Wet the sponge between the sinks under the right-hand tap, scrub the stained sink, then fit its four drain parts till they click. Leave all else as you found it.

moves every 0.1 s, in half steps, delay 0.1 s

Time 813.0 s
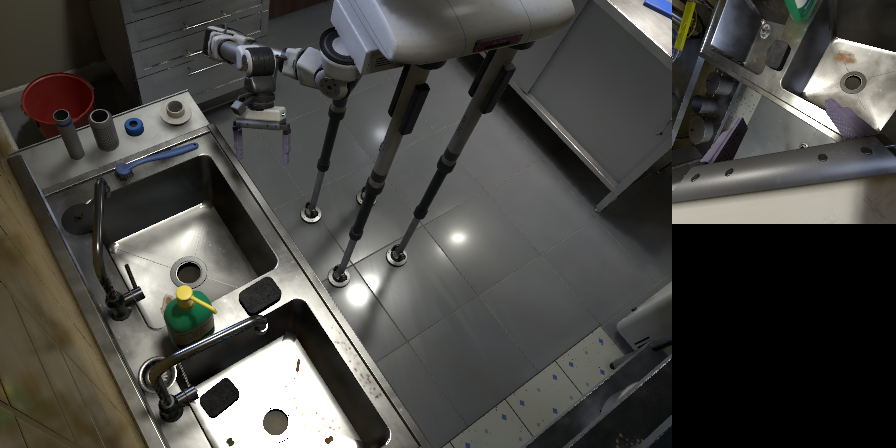C559 R503782454512578438407530521110e465790557

hold
R486504475500510503460
R474506449497520505460
R461512428497528508460
R454516418497534508460
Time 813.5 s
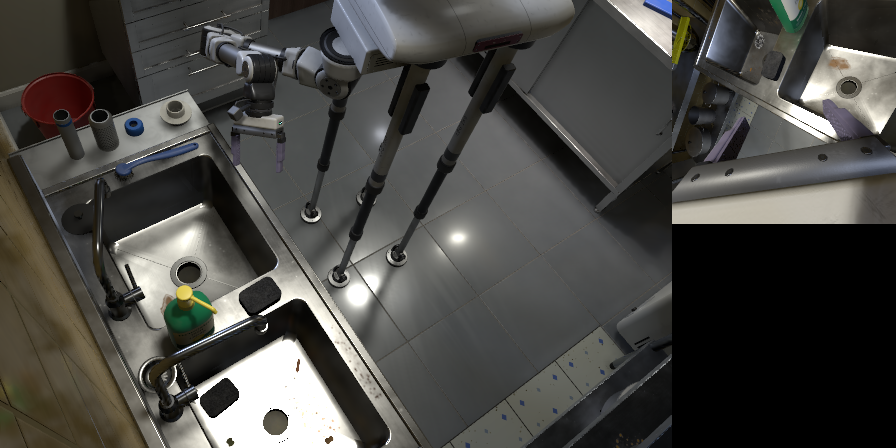C559 R498784445501577436409527532089e462786552

R450520416498538510460
R448526420496538511460e482466434
R448532426498538513460e483480432
R446540430498538513460
R446550438499536514460
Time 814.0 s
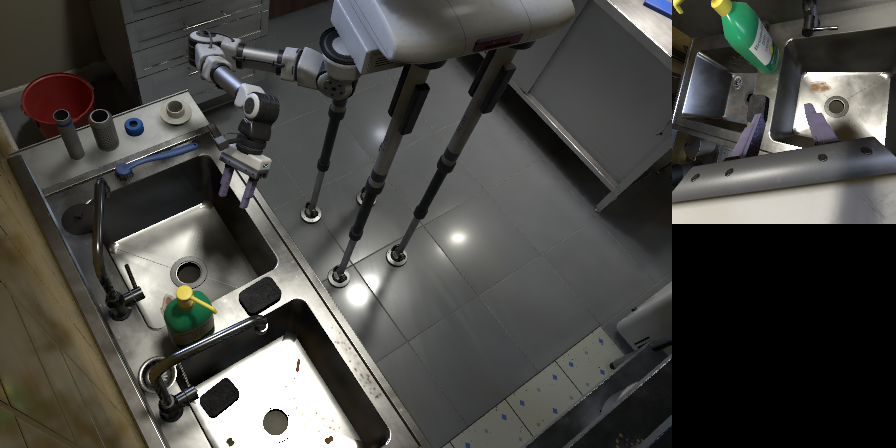C559 R484791424472574439423520560041e458778534

R444560448499536514460
R440570459501536513500
R436578466501536513500
R432580472502534514500
R429578477502528514500
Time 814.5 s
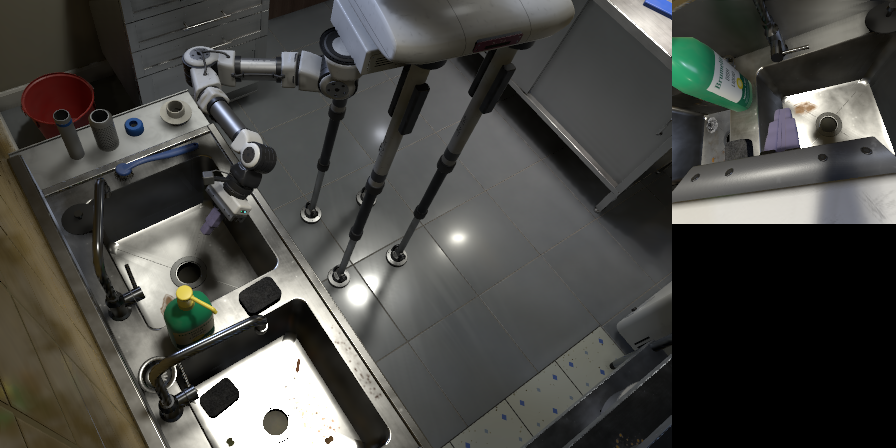C559 R466812412444569454446511583000e457781520

R425576478503522513500
R421572479502516511500
R418568476502510511500
R415564476504504510500
R415558476504498510500
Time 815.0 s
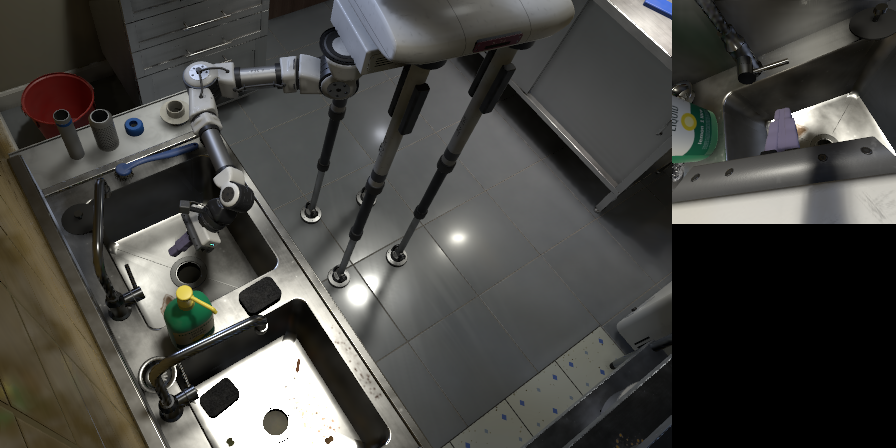C559 R446828406433564462454504589000e459787515

R421552476504496510500
R436540482501496507500
R457526487500496506500e500500497
R476512494e500498500
hold
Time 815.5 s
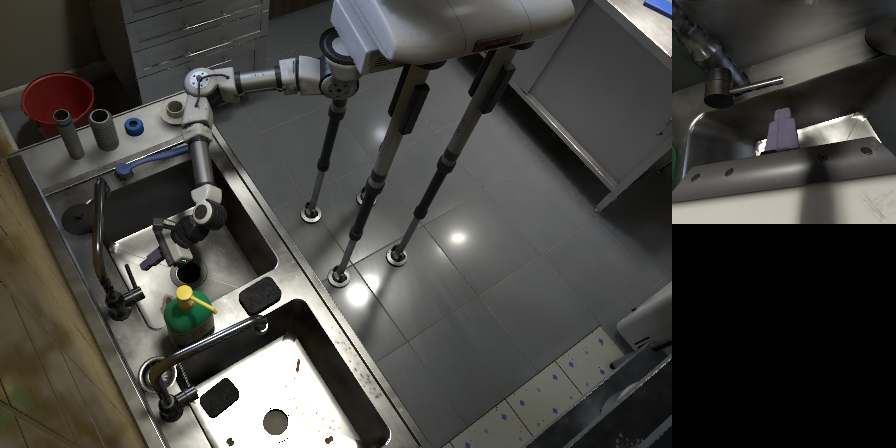C559 R432837401430560461451500587000e459789513

hold
hold
hold
R490506485
R476510470
R471510464500500503500
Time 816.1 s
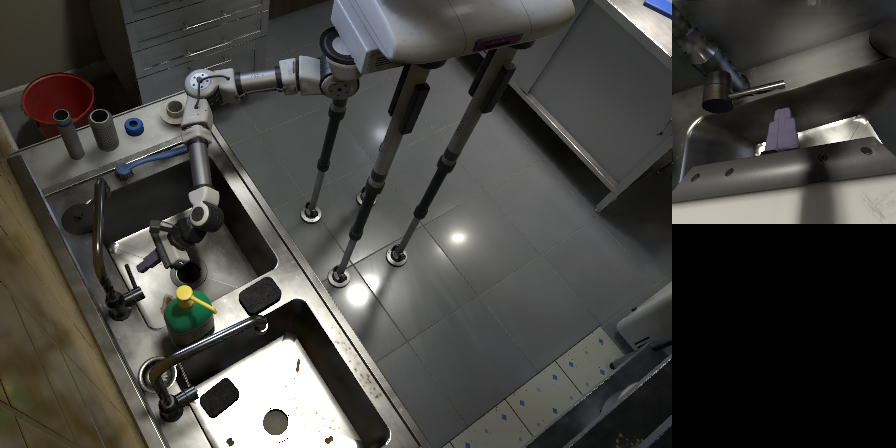C559 R428838397430560461451500587000e460790510

R474504467
R483488478
R492474488
R499466496
R499464498
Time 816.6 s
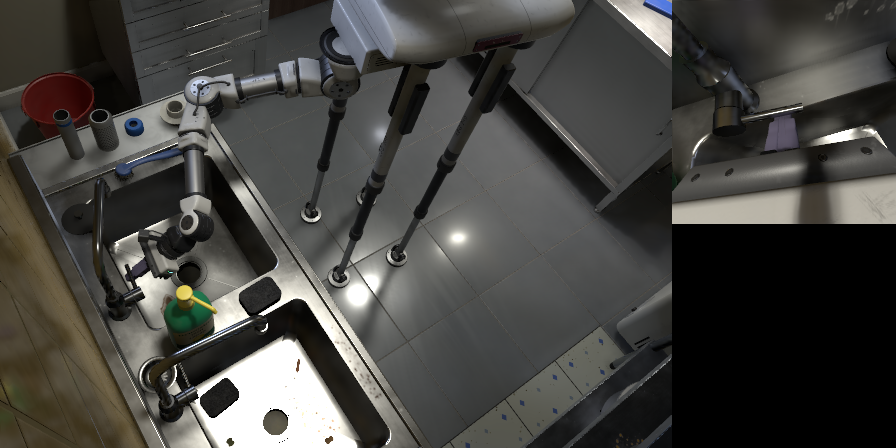C559 R425834393430559461451500587000e460788506

R499464498
R499470498
R497482500
hold
hold
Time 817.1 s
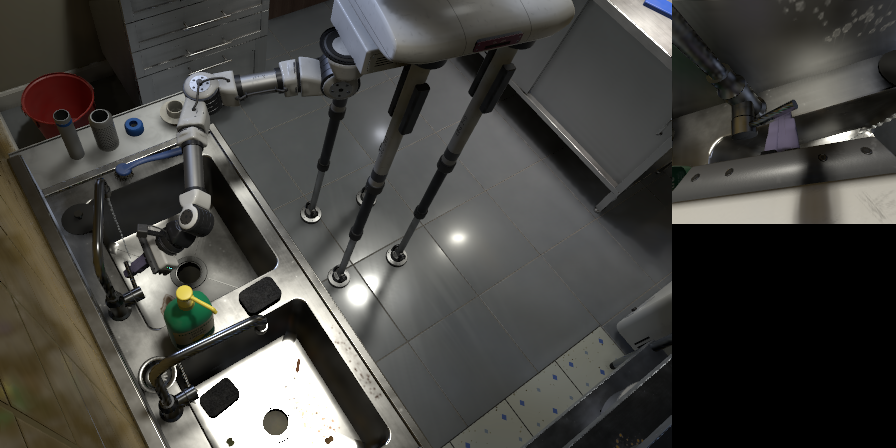C559 R426829392430559460451500587000e460786506

hold
R518502514500500500500e496492511
R541504522500498500540e496498520
R571500520502492496540e496498520
R589494510505486493540
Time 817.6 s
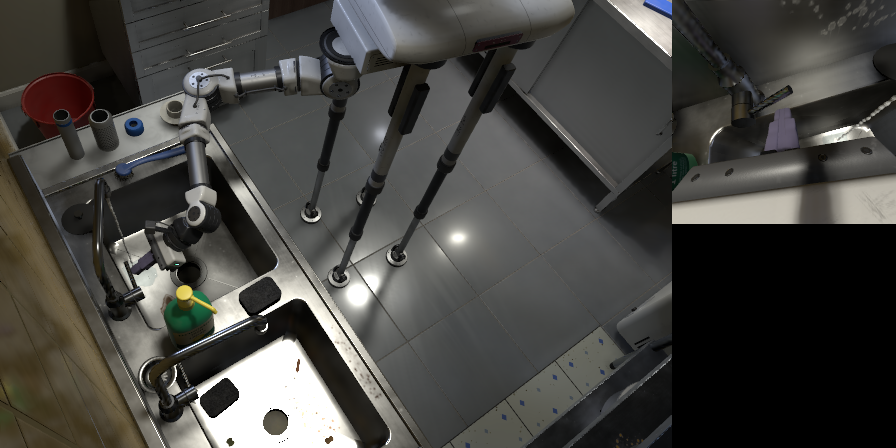C559 R434829396431560459449500586000e459785509

R598484496506480489540
R602476485509478486540
R603476484509482486540
R603480487508488488540
R601486491508494491540
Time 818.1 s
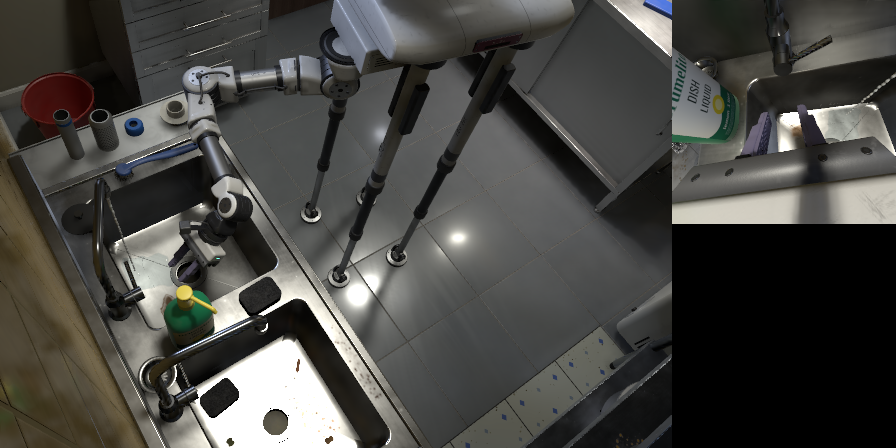C559 R461824394445570454436500576052e459782506

R601490488506498492539e512488447
R603494487506500492500
R603496487506500492500
R601500488506502492500
R600504489509504492500
